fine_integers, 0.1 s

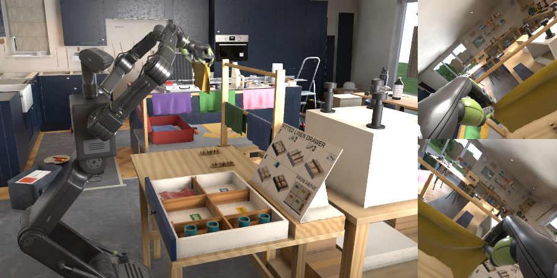R 539 -81 573, 38 -3 -93, 92 -7 38, 0, tips 14 46 121, 18 56 126, 2 51 123, -10 43 56, -22 42 50. L 558 164 572, 38 -3 -93, -92 6 -38, 0, tips 18 -43 123, 23 -54 126, 5 -45 122, -10 -43 56, -22 -42 51. Base. Camera -101 -1676 717, 36 89 -28, 93 -38 0
53896,-8100,57281,20754,19316,3771,0,1397,4640,12094,1805,5632,12593,160,5098,12275,-992,4323,5590,-2195,4160,5049,55786,16369,57233,-19443,20825,-4088,0,1767,-4257,12343,2325,-5400,12649,525,-4531,12200,-1018,-4285,5632,-2193,-4193,5107,0,0,0

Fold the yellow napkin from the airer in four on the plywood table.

53908,-8125,57281,20747,19314,3779,0,1875,6853,10893,1935,3652,11740,475,4076,11687,-1003,4337,5580,-2118,4130,5097,55807,16416,57222,-19435,20817,-4084,0,1934,-7234,10751,1884,-3434,11781,497,-3725,11597,-1055,-4228,5612,-2141,-4141,5123,0,-1,0
